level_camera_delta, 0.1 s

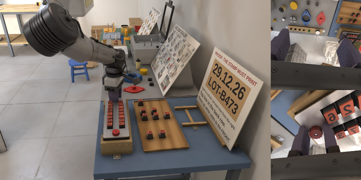R -86 464 800, -1 100 0, -26 0 -97, 29. L 135 89 1084, 0 100 0, 3 0 -100, 94. Base. Camera 546, 0 48 88, 100 0 0

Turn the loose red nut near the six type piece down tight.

R500500500500500500471 B500500500
